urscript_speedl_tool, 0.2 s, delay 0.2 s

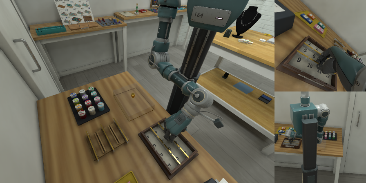R 177 548 273, -4 100 -2, -85 -5 -52, 0, tips 14 40 124, 24 53 126, 6 54 125, -9 40 62, -20 38 55. Base. Camera 586, 2 69 72, 100 -4 0

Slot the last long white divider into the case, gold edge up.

speedl(in_tool([-0.001, 0.000, 0.002, 0.00, -0.02, 0.00]), a=5)
rq_move(254)
set_thumb([-0.002, -0.015, 0.006])
set_index([0.002, 0.008, 0.004])
set_middle([0.001, 0.006, 0.004])
set_ring([0.000, 0.000, 0.000])
set_little([0.000, 0.000, 0.000])
set_base([0.000, 0.000, 0.00])
